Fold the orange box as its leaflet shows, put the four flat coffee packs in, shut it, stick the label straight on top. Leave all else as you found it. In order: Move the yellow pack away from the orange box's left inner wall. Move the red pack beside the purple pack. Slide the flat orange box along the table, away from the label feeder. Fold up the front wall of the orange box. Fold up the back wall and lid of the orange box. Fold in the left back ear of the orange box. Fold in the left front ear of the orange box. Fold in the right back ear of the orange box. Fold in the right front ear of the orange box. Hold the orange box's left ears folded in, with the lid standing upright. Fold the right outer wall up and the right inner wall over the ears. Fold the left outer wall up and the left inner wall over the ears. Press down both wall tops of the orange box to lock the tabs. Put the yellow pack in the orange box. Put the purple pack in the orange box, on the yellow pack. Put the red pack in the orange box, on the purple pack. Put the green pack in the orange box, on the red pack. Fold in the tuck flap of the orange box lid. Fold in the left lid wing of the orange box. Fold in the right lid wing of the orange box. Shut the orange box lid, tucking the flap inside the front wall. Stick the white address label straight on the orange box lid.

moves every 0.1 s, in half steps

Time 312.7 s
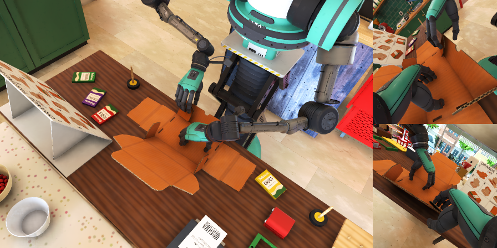C553 R518705425498595468451471418042t515522624i521579625m504579625r488576622l472578609e477654528 L522709386501600498580498440058t515490624i521417626m504415625r488416621l472414609e617674393

R499502496487496513500t500504500i500495500m500496500r500496500l500496500 Lm500494502
R500502493490494513500t500503500m500497500r500497500
R500502493490494513500t500503500i500496500m500497500r500497500l500497500
R498502494490494513500t500504499i500496499m500496500r500497500l500497500 Li501501501
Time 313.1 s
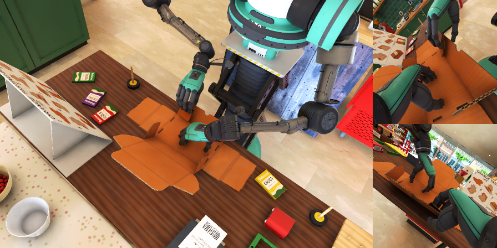C553 R518705424492592461457461419035t515525624i520576625m504575625r488573622l472575609e478656529 L522709386501600497580498440058t515490624i521417625m504416625r488416621l472414609e617674393

R499500496487494513500t500504499i500496499r500497500l500497500 Lm500494502
R499500496487494513500t500505499i500496500m500497500r500497500l500497500
R499502496489494511500t500505499i500496500m500497500 L508526504m500495502
R498502494490494513500t500506499i500495500m500497500r500498500l500498500 L507488502500502493500
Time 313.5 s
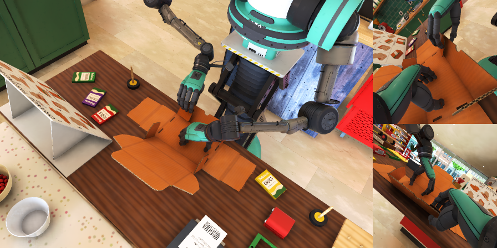C553 R518704423485586452465450421024t515531622i520571625m504571625r488569622l472571609e479656530 L522709386501600498580498440058t515490624i521417626m503416626r488416621l472414609e617674393

R500502493490494513500t501506499i500495499m500497500r500498500l500498500 L508440501502500496500
R500500493487494513500t501507499i500495499m500496499r500497500l500497500 L508396497502498503500i499500500m501498501
R502500496487496513500t501507498i500495499m500496499r500497500l500497500e500500497 L517380492504494509500t500502500i499497499m500501498r500498500l500498500
R502502499492498509500t500507498i500495499m500496499r500497500l500497500 L545398480512482519500m500503498
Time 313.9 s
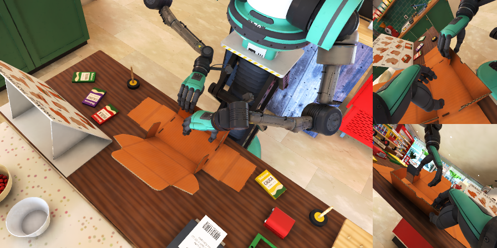C553 R517704422480580444472440424012t516538621i520566624m504566624r488566622l472568609e480657530 L525690385497600500581502442061t515490624i521416626m504412626r488415621l472413609e618672389

Rt500506498i500494499m500497500l500497500 L576416467517468529500t500503500i500496499m500501498r500497500l500497500e595510518
Rt500506499i500495499m500497500r500498500 L598434460521460534500t500504501i500496500m500499500r500497500l500497500e624518541
Rt500507498i500494499m500497500r500498500l500498500 L602442462520460535500t500503500e623516555
R500498500t501508497i500493498m500497499r500497500l500498500 L571464474513472523500t500502500m500499500
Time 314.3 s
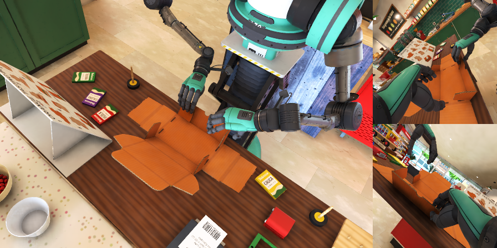C553 R518704421479580444473440425007t516541621i520564624m504562624r488563622l472565609e480657530 L542676379472596509589529466067t515494624i521412625m504412626r488412621l472411609e640674396

Rt501509497i500491498m500497499l501497500 L531486488
Rt501510496i500490497m500497499r500498500
Rt501511496i500489497
Rt501512496i500488497m500497500r500498500l500499500
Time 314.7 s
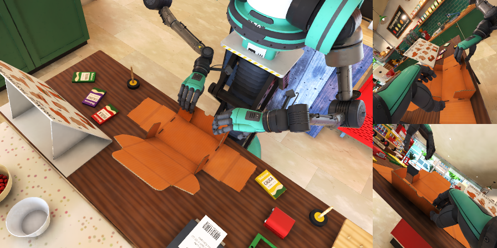C553 R517704421479580444473440425005t517542621i521564624m504560623r488561622l473563609e479657530 L544675378471595510590530468068t515495624i521412625m504412625r488412621l472411609e644674398

Rt501513495i500487496
Rt501515494i500486496m500496500r500498500l500498500
R504498502t501517493i499484495m500496499r500498500l500498500 L501500502
R506498501t501518492i499483494m500495498 L501500504
